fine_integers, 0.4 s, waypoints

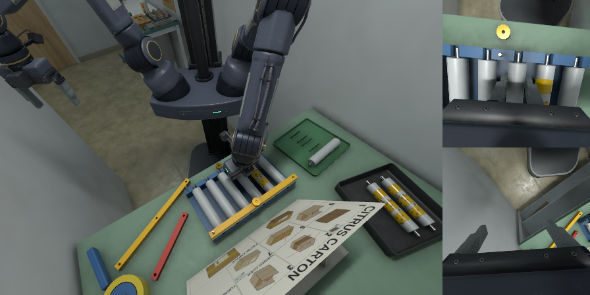R 341 -392 1129, 0 0 -100, 0 100 0, 110. L 436 136 842, -19 -12 -97, -55 83 1, 31. Base. Camera 810 135 1454, -63 -8 -78, -1 100 -9
34142,-39155,112925,2,-31397,-20,11000,43597,13561,84243,8419,-27980,862,3072,0,0,0

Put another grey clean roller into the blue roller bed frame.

34160,-39108,112933,1,-31407,-16,11000,43643,13571,83914,8432,-28046,832,4572,3,3,2
